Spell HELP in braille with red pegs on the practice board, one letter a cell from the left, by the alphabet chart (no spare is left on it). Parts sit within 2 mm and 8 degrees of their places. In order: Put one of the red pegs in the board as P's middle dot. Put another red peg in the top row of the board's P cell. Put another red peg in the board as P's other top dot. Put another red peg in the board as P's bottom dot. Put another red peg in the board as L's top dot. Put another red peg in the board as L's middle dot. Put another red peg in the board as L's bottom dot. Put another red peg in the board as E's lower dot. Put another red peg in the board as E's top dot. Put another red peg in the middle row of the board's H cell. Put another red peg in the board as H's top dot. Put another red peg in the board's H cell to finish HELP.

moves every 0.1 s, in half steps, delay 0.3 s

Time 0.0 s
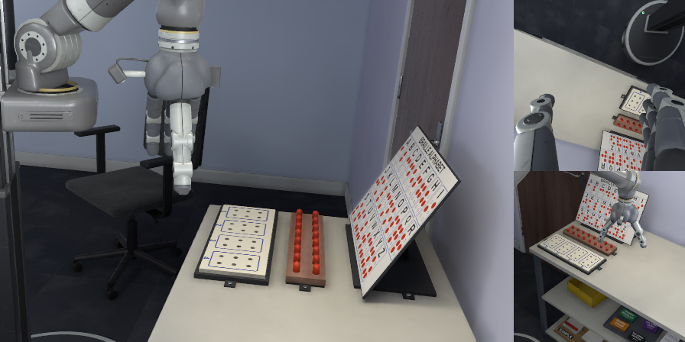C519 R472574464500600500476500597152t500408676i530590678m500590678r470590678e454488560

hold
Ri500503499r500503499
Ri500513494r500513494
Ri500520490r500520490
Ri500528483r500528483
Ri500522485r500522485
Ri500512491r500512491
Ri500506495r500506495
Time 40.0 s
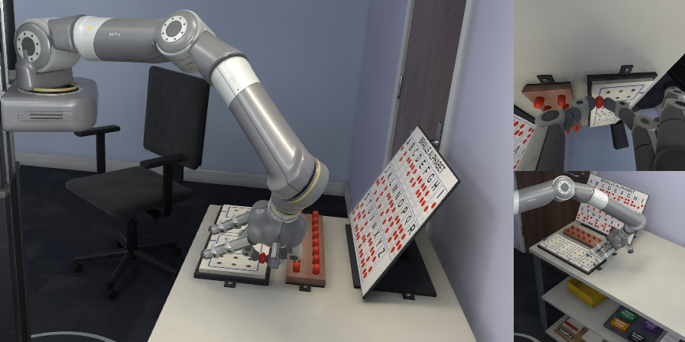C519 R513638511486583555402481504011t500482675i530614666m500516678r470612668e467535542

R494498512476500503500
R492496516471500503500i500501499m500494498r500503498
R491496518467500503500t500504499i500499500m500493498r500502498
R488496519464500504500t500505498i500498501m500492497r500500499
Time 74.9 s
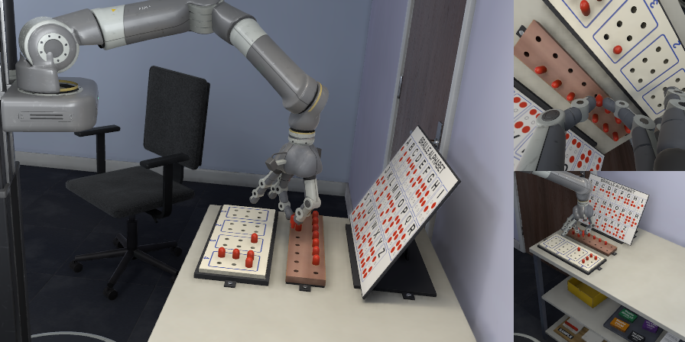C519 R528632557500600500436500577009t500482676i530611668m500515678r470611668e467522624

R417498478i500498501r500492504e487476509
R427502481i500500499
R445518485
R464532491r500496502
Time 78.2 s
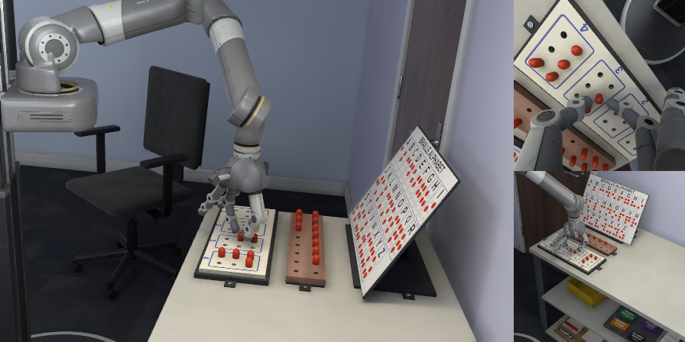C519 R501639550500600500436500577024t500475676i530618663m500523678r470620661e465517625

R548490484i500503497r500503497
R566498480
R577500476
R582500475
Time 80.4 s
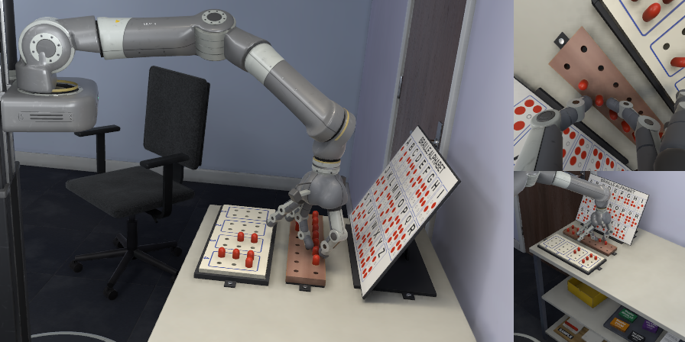C519 R544642537500600500436500577023t500476676i530625657m500522678r470625657e477537601

Rt500505500m500495500
Rt500501500m500494500
R500492500t500503498i500498502m500494497r500499501
R498482499t500508496i500493506m500488494r500493506
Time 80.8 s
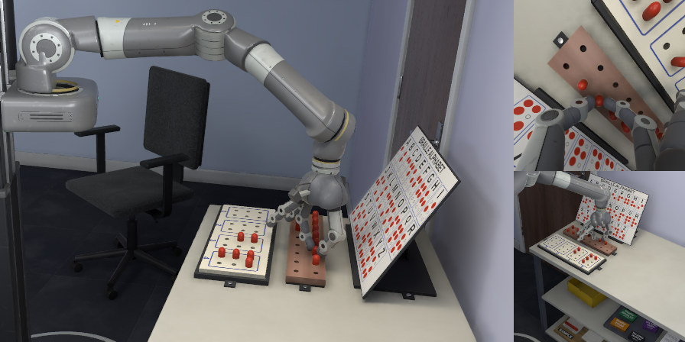C519 R544642538500600500436500577013t500481676i530625657m500517678r470625657e477537601

R498470499t500512495m500483492
R495462502i500492506m500484493r500492506
R482462504i500492506r500492506
R464468509i500492506m500484493r500492506
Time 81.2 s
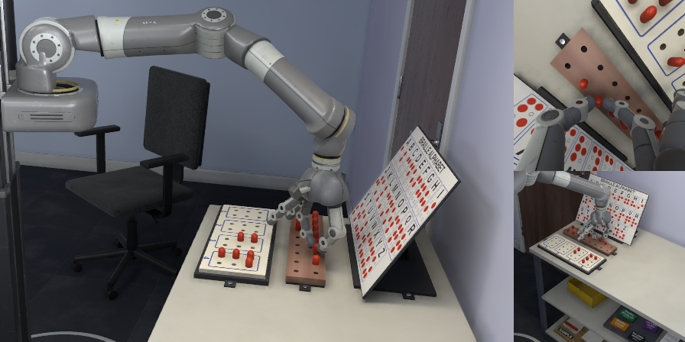C519 R543639538500600500436500577010t500482675i530620661m500515678r470620661e476535602

R442482517i500492505r500492505
R422496521i500492505r500492505
R409500525i500492505r500492505e475464557
R401500526i500492505r500492505
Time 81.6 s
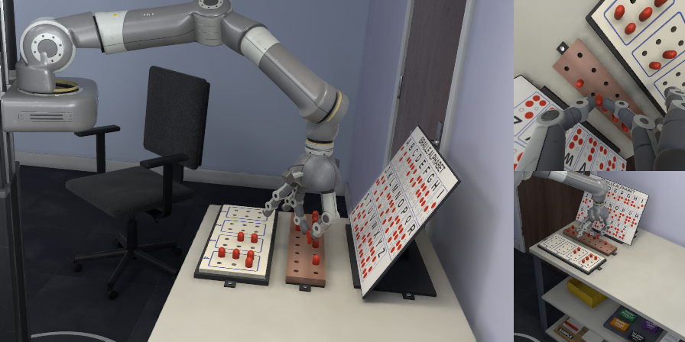C519 R535632540500600500436500577010t500482675i530611668m500515678r470611668e474526608

R399500527i500492505r500492505
R400500528
R406500526
R414504523
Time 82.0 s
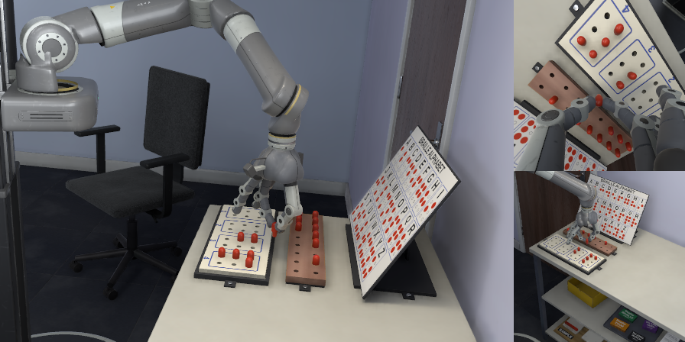C519 R514632545501600500436501577009t500482675i530601674m500515678r470601674e467517620

R437518517
R459532510
R479530505
R492518503
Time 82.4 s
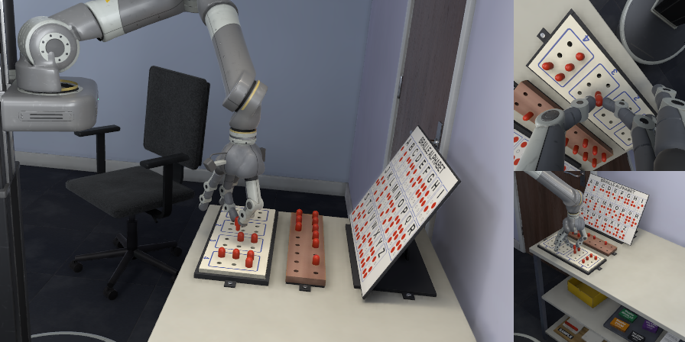C519 R497633550501600500436501577009t500482675i530598676m500515678r470598675e462511626

hold
hold
hold
R500502500
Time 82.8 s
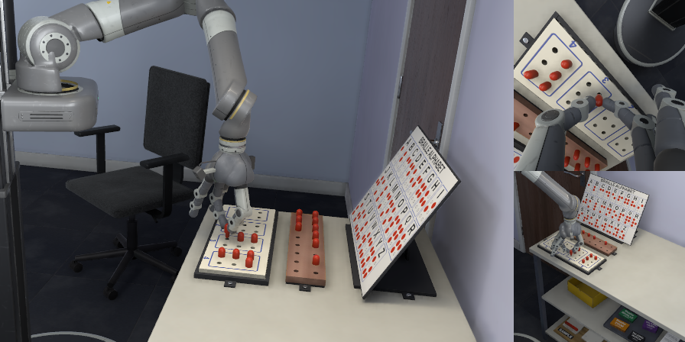C519 R492638551500600500436500577009t500482675i530598676m500515678r470598675e463513627

R502504501
R502508501
R500510500
R500510500
R500508500
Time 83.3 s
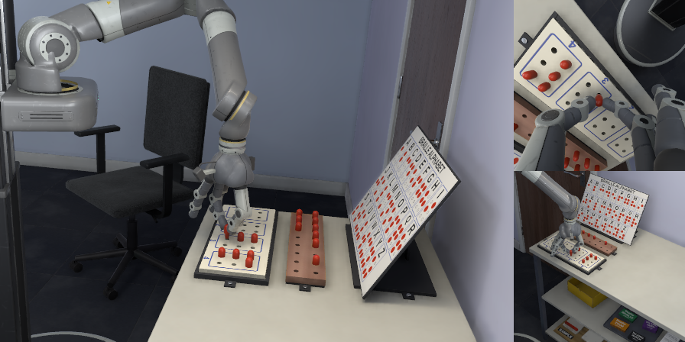C519 R493639551500600500436500577009t500482675i530598676m500515678r470598675e463513627

R500508500
R500510500
R500510500t500506498m500492497
Rt500501500m500499500
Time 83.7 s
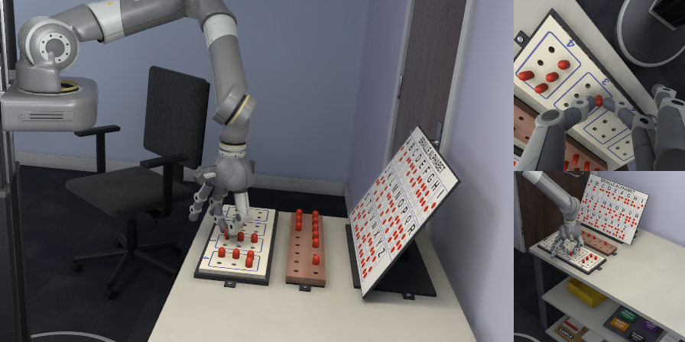C519 R493641551500600500436500577009t500482675i530598676m500515678r470598675e464515626

R500502500t500498500m500501500
Rt500497500m500502500
Rt500496500m500503500
Rt500495500i500508496m500506500r500508496
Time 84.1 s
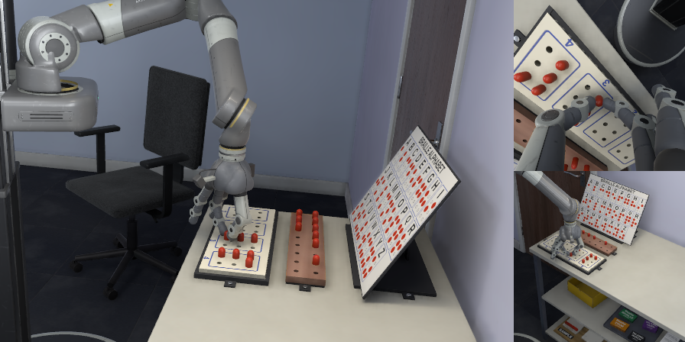C519 R493642551500600500436500577012t500481676i530598676m500516678r470598675e464516626

Ri500515491r500515491
Ri500514491r500514491
R500494500i500511493r500511492
R500486500i500511492r500511491
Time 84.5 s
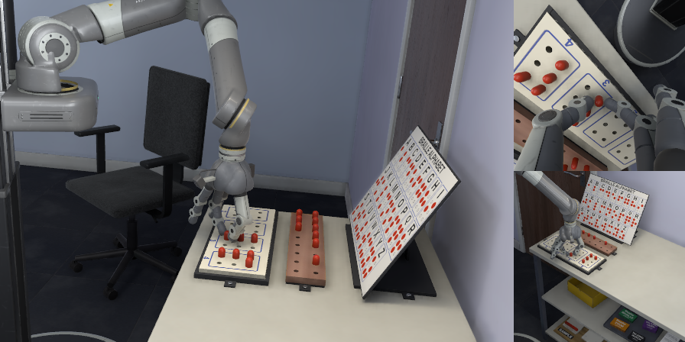C519 R493643551500600500436500577020t500477676i530602673m500520678r470602673e464516626

R502478501i500510492r500511491
R502468501i500505496
R509468505i500505496r500505496
R522476509i500504497
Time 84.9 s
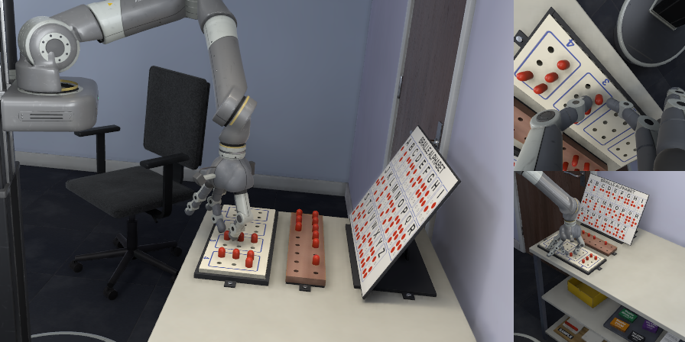C519 R493640551500600500436500577024t500475676i530619662m500523678r470619661e463514627

R539484516
R559492526
R574500531
R583502536
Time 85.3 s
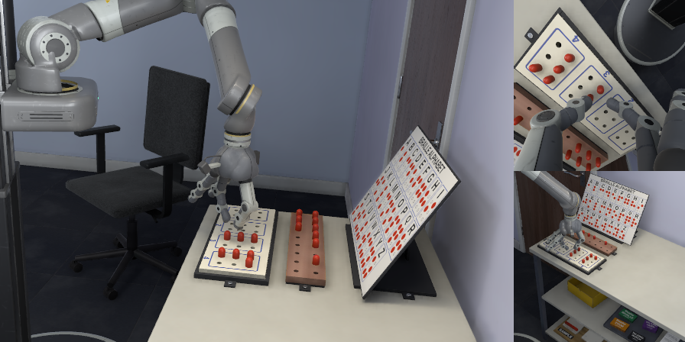C519 R498634553500600500436500577024t500475676i530623658m500523678r470625657e461512628

R585500536
R585500536
R581500535
R578500533
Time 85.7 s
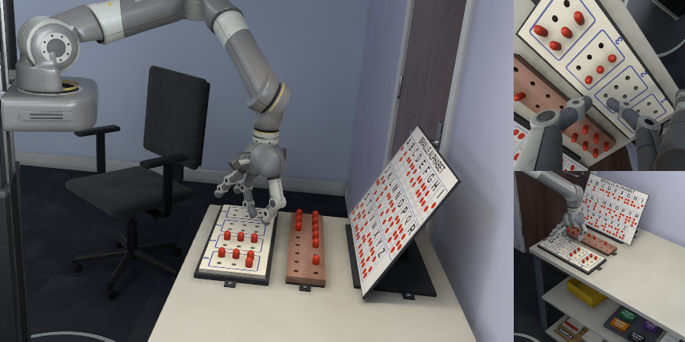C519 R516634561499600500436500577024t500475676i530624657m500523678r470625657e463518630

R565504526
R545512518
R524522510
R512530504
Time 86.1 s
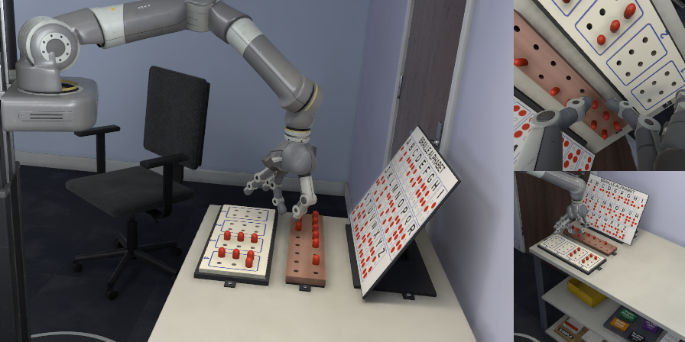C519 R532634568499600500436500577024t500475676i530624657m500523678r470625657e466525629

R504530502
R500522500
R500512500
hold
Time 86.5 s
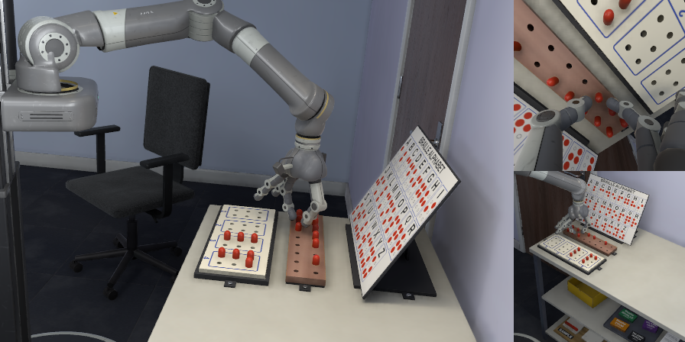C519 R536640570499600500436500577024t500475676i530624657m500523678r470625657e468530628

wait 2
R500500500t500505500m500495500
R500502500
Rm500495500
R500502500t500505500m500495500
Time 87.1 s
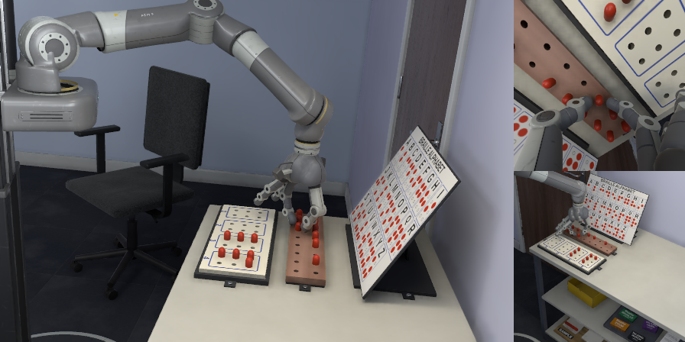C519 R536642570500600500436500577024t500475676i530624657m500523678r470625657e468531627

Rt500504500m500495500
Rt500504500m500495500
R498492499t500503499i500499501m500494498r500499501
R498480499t500507497i500493506m500488494r500494505
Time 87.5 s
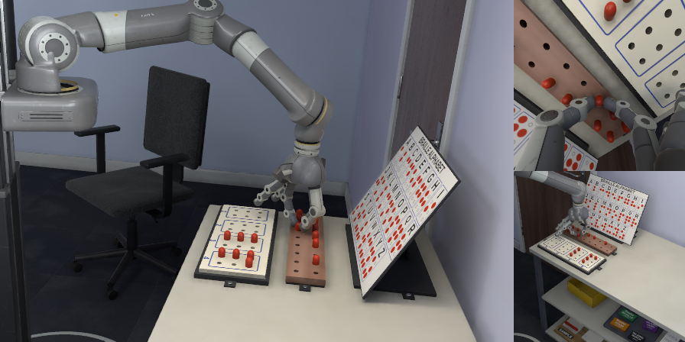C519 R536642570500600500436500577012t500481676i530624657m500517678r470625657e468531627

R498470499t500511495m500482491r500493506
R494464499i500492506r500493506
R485462499t500512495i500492506m500483493r500492506
R471468496i500492506r500492506
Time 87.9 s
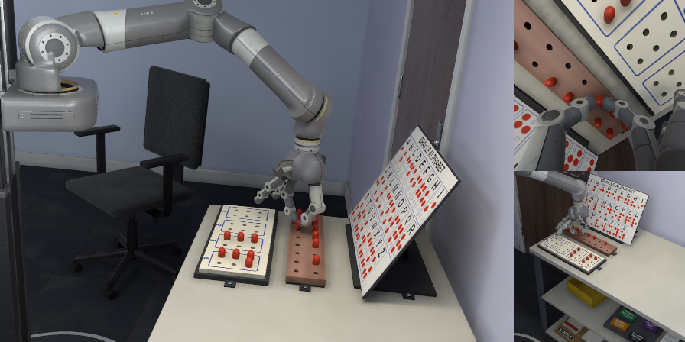C519 R536639570500600500436500577010t500482676i530621660m500515678r470621660e467530628

R450482492t500511496i500492505r500492506
R432496488i500492505r500492505e479474523
R421500487i500492505e477472524
R417500487i500492505r500497502e477470518
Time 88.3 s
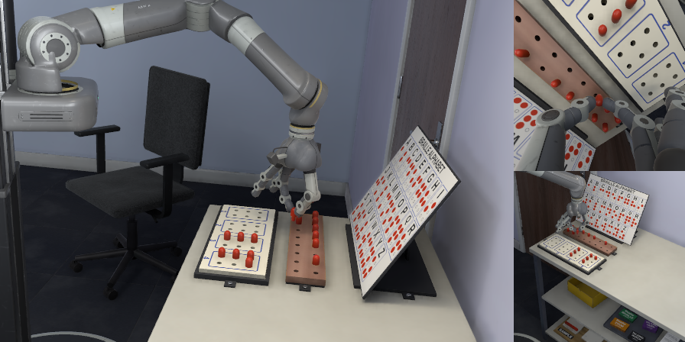C519 R529632569500600500436500577009t500482675i530611668m500515678r470612668e464521630

R419500488i500492505r500495503e479470514
R426502487e483476511
R444518492r500498501
R464532495i500499500r500499500
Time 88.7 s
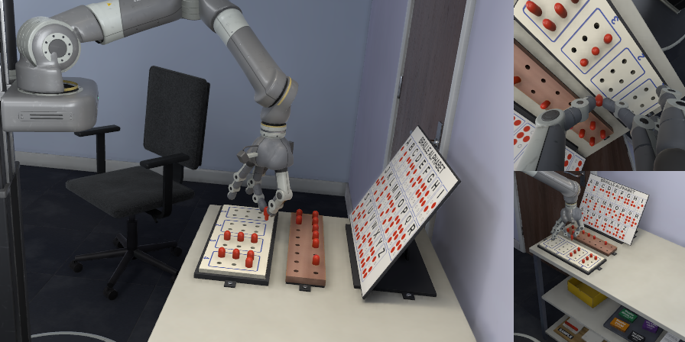C519 R511632566501600500436500577009t500482675i530601674m500515678r470606672e459515635

R482530495
R494518499r500498501
R498508499500500500500i500498501r500496502
hold
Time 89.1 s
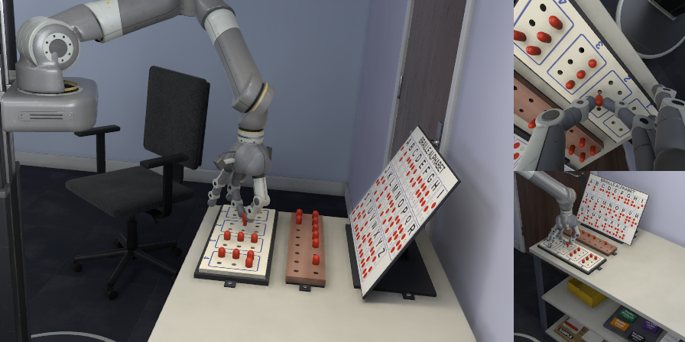C519 R502637564500600500436500577009t500482675i530598675m500515678r470602673e458515635

hold
hold
R500500500i500499500r500498501
R502504501
R502506501
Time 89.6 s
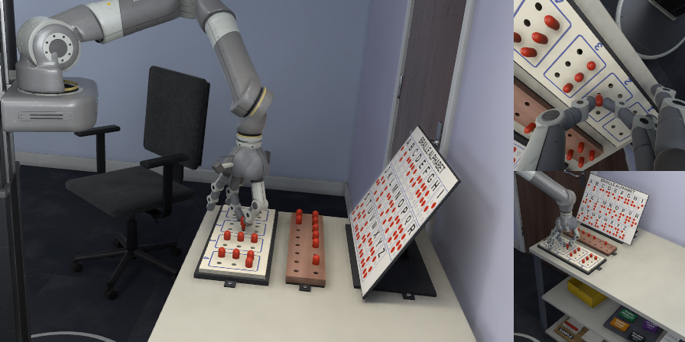C519 R502638564500600500436500577009t500482675i530596676m500515678r470598675e459516635

R500508500
R500510500
R500510500
R500510500
R500510500
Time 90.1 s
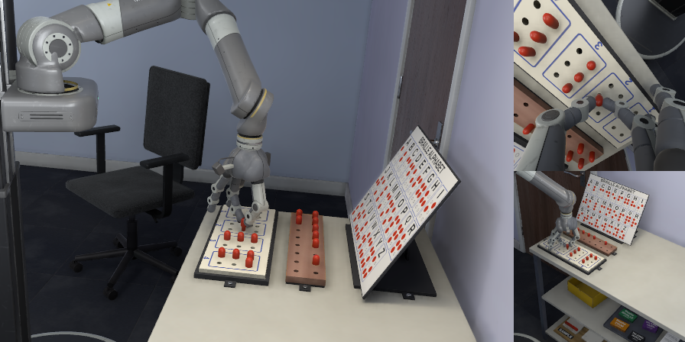C519 R502640564500600500436500577009t500482675i530595676m500515678r470597676e459517635

R500508500t500506498m500491497
R500504500t500499500m500499500
R500502500t500498500m500501500
Rt500497500m500502500
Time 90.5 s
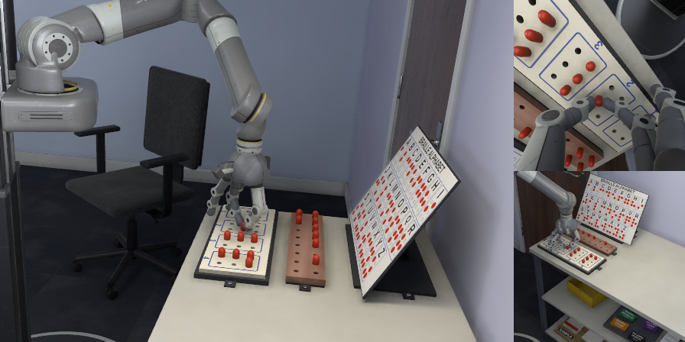C519 R502642564500600500436500577009t500482676i530595676m500515678r470597676e460518635

Rt500496500m500503500
Rt500495500i500508496m500505500r500508496
Ri500517491m500505500r500516491
Ri500517490r500516490
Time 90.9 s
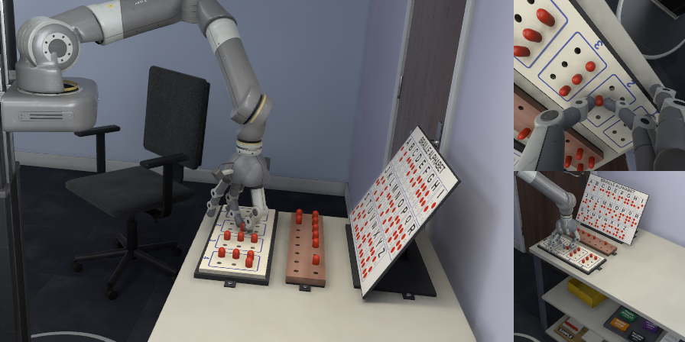C519 R502643564500600500436500577014t500480676i530595676m500517678r470597676e460518635

R500496500i500516489r500514491
R500488500i500514489r500512491
R500476500i500511491r500511491
R502466501
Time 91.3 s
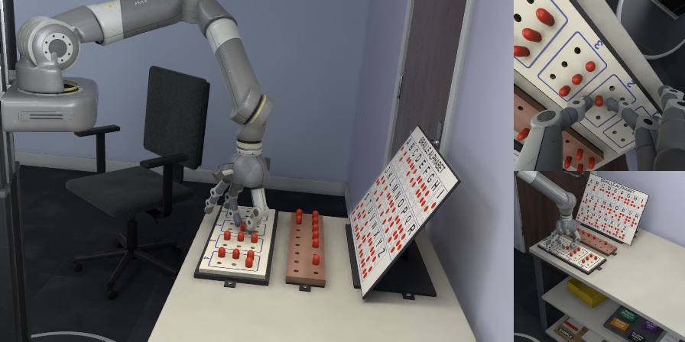C519 R502643564500600500436500577023t500476676i530611668m500522678r470611668e460518635

R512468504i500504497
R523476507r500504496
R542484515
R562494520
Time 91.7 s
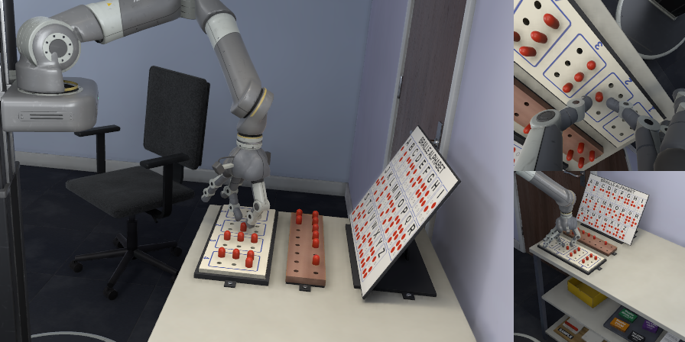C519 R503637565500600500436500577024t500475676i530623658m500523678r470621660e458514635

R576500523r500505496
R585502528
R590500530
R590500530r500501499
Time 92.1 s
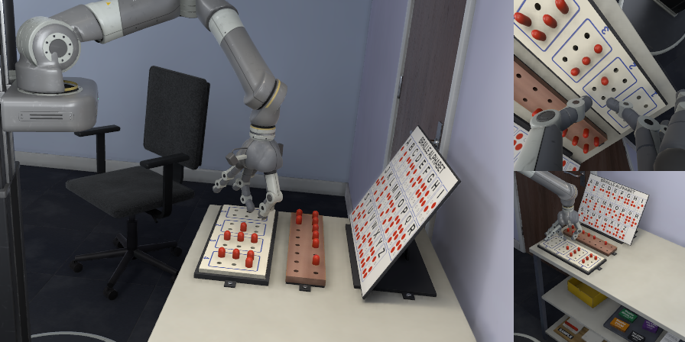C519 R511634568500600500436500577024t500475676i530625657m500523678r470621660e459516635

R587500527
R581500526
R566504520
R546512515
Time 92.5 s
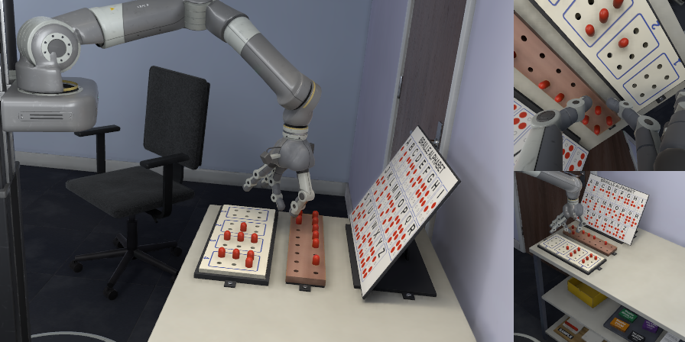C519 R533634575499600500436500577024t500475676i530625657m500523678r470625656e465526631

R527520509
R512530504
R504530500
R503522499
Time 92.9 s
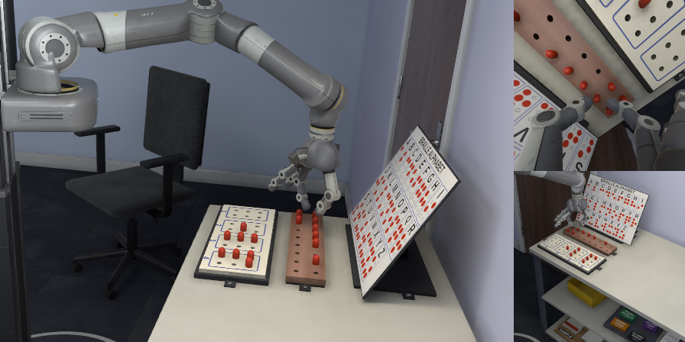C519 R546636579499600500436500577024t500475676i530625657m500523678r470625656e468533627

R500510500
R497504501
hold
hold
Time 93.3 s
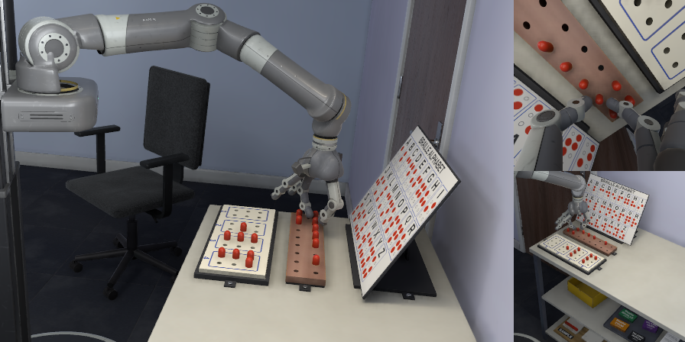C519 R548641579500600500436500577024t500475676i530625657m500523678r470625656e469536626

hold
R500502500t500505500m500495500
hold
R500502500m500495500
Rt500505500m500494500
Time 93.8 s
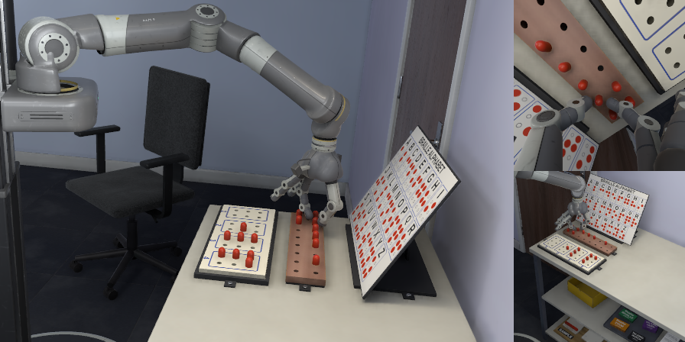C519 R547642579500600500436500577023t500476676i530625657m500522678r470625656e469536627

R500502500t500505500m500495500
R500500500t500502500m500498500
R500492500t500503499i500498501m500493497r500498502
R500482500t500507497i500493506m500486494r500494505
R498468499t500511495i500493506m500482491r500493506
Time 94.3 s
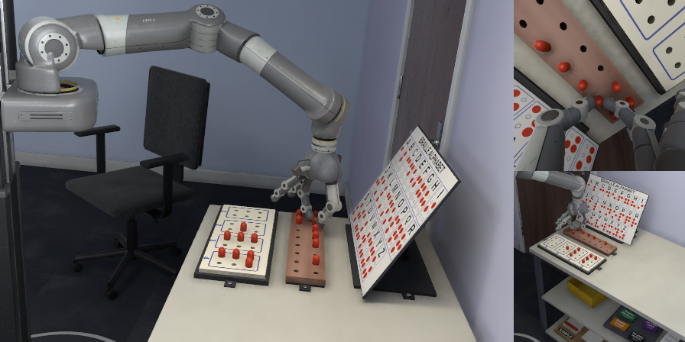C519 R547642579500600500436500577012t500481676i530625657m500516679r470625656e469536627

R494462499i500492506m500483492r500493506
R482464495t500512496i500492506m500482493r500492506
R468470493t500511496i500492506r500492506
R447482489i500492505r500492506
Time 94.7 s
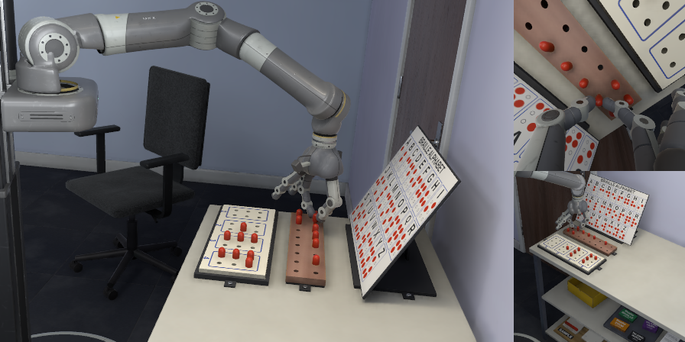C519 R547637579500600500436500577009t500482676i530618662m500515678r470620661e468532627

R427494485i500492505r500492505e475468532
R414500483i500492505r500493505
R411500481i500492505r500496502
R411500481i500492504r500497502
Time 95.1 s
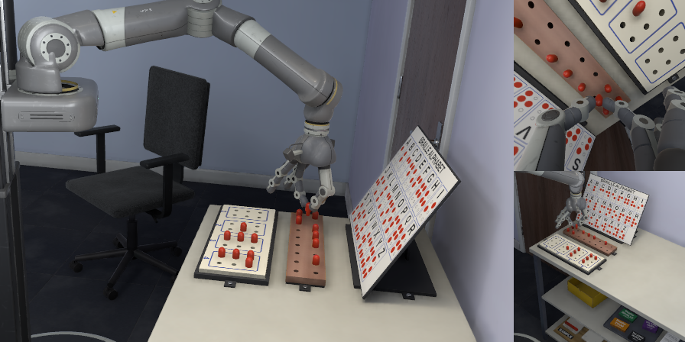C519 R538632577501600500436500577009t500482676i530608669m500515678r470611668e463524633

R419502483i500494503r500501499
R441518488
R462532492i500496502
R480530494
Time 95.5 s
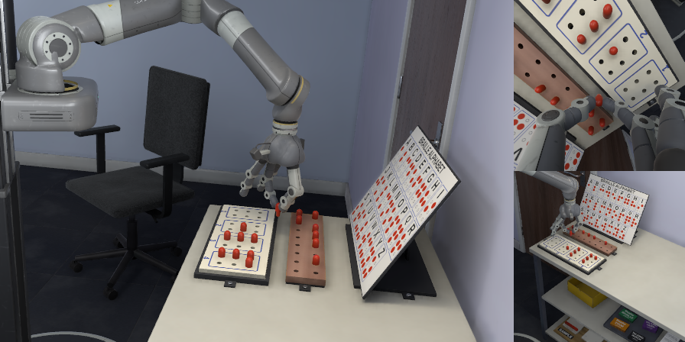C519 R518632573501600500436500577009t500482676i530599674m500515678r470602674e458516637

R492518498
hold
R500502500
hold
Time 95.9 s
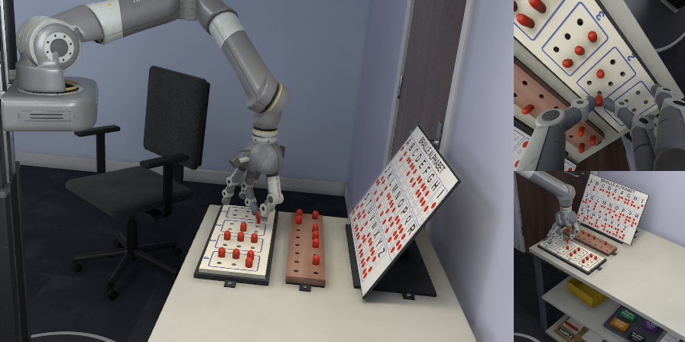C519 R511637571500600500436500577009t500482676i530595676m500515678r470603674e458517638

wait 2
R502502501
R502506501
R500508500
R500508500
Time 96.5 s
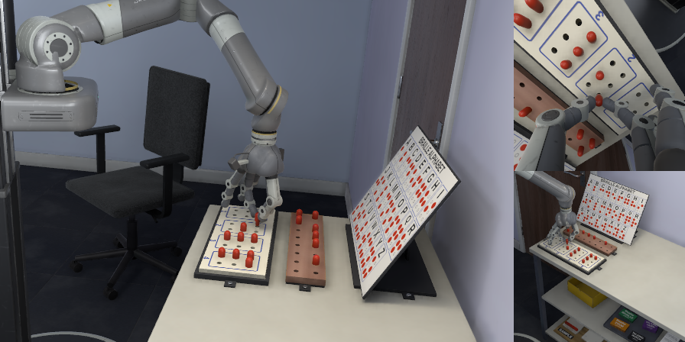C519 R511638571500600500436500577009t500482676i530595677m500515678r470603674e458518638

R500510500
R500510500
R500510500
R500508500t500509497m500487495r500504498
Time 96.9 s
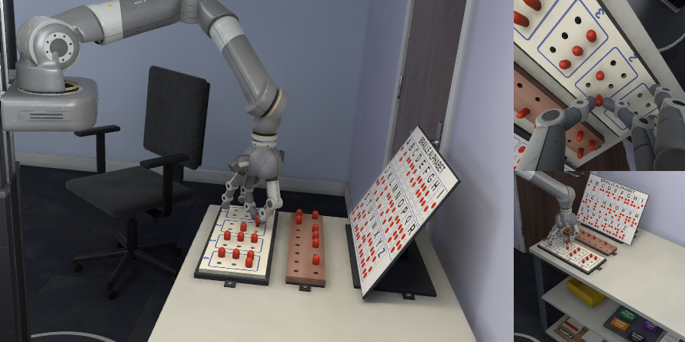C519 R511640572500600500436500577009t500482676i530595677m500515678r470603673e459519638

R500506500t500503499m500495498r500501499
R500504500t500499500m500501500r500499500
Rt500498500m500502500r500499501
Rt500496500m500503500
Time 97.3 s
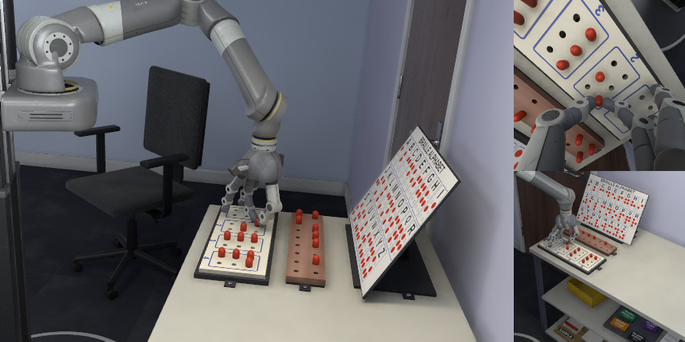C519 R511642572500600500436500577010t500482676i530595677m500515678r470604673e459521638

Rt500495500m500504500
Rt500494500i500515492m500506500r500510493
R500500500t500497500i500519489m500504500r500511493
Ri500519489r500516488
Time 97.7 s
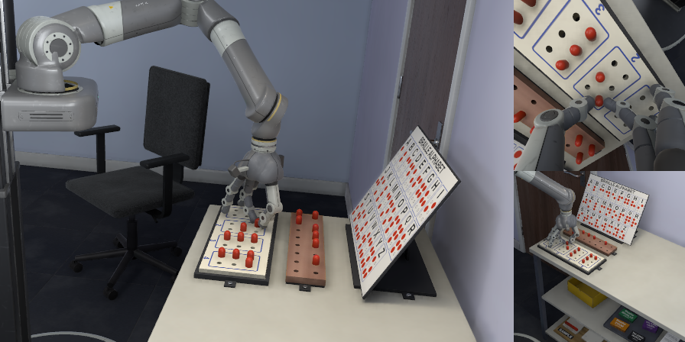C519 R511643572500600500436500577017t500478676i530595677m500518678r470604673e459521638

R500498500i500516489r500512490
R500490500i500512491r500509492
R500480500r500509492
R502472501i500504496r500509492
